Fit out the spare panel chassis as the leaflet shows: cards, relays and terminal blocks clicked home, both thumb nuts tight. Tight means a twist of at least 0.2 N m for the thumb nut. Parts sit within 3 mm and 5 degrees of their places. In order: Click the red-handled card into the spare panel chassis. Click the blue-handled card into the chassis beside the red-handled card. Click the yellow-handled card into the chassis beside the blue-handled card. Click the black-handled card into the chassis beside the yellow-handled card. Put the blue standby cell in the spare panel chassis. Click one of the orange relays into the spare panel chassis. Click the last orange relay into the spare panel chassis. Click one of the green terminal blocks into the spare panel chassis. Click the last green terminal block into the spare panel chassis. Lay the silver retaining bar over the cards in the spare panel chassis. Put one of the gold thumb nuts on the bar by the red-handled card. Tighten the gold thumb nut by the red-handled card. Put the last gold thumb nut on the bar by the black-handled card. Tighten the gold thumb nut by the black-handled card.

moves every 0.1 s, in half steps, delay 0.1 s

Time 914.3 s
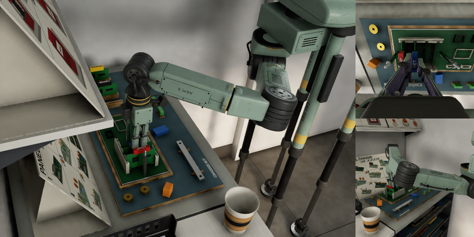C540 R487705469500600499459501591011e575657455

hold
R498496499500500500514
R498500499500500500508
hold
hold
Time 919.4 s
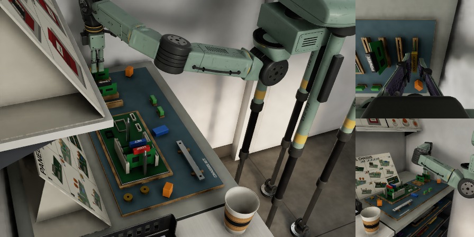C540 R440708568500600500459500591012e508654508

hold
hold
hold
hold
R500478500
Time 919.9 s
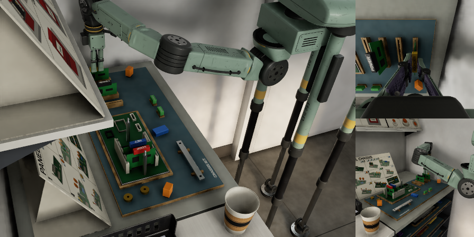C540 R440708568500600500459500591011e508654508

R501454498
R504434493
R509430484
R520426458
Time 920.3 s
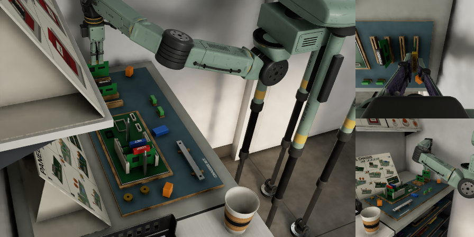C540 R441698567500600500460500591011e509650509

R533426432
R542438412
R547452403
R550466393
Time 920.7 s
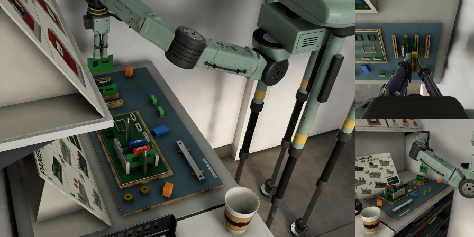C540 R448684552499600500459500591011e516643500

R551476394e567484427
R552482390
R552482390
R552482390
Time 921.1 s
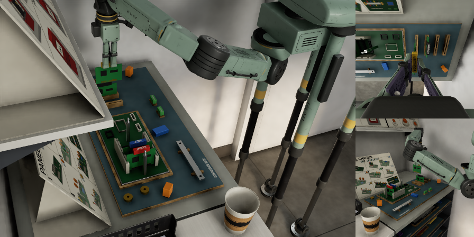C540 R459678529499600500460500591011e531640484

R552484392
R552484390
R550484391
R551490389
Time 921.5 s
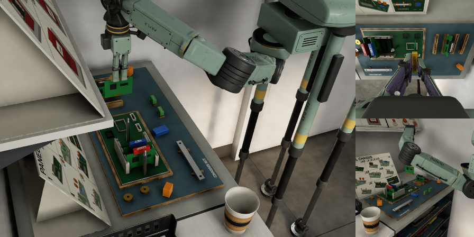C540 R469675506500600500459500591011e546640471

R552502392
R550524398e571520465
R544546406e565528468
R531564432
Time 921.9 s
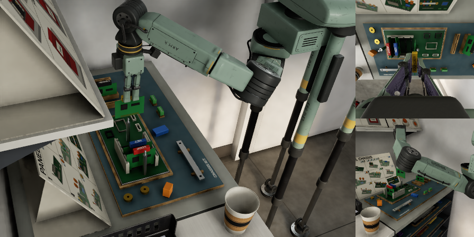C540 R480677484500600500459500591011e561644463

R520572458
R509562482
R504542493
R501522498
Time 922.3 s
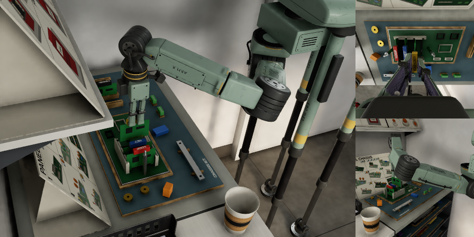C540 R484691476500600500460500591011e569651458

hold
hold
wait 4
R500508500498498499500
R500518500494498498500
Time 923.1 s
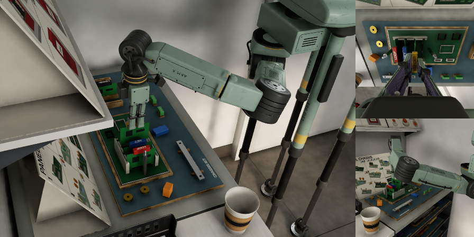C540 R484692476500600500459500591011e569653457

R498526499
R498530499
R500534500
R500534500
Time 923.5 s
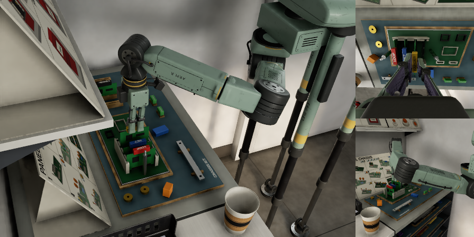C540 R483697476501600497459503591011e569654457

R500534500
R500530500
R500526500
R500522500
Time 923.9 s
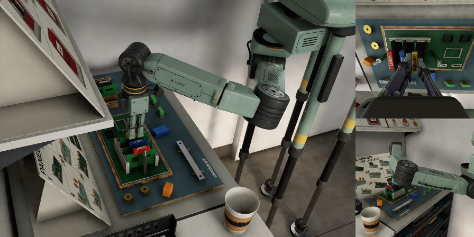C540 R483702476501600497459503591011e569657456

R500522500
R500524500
hold
hold
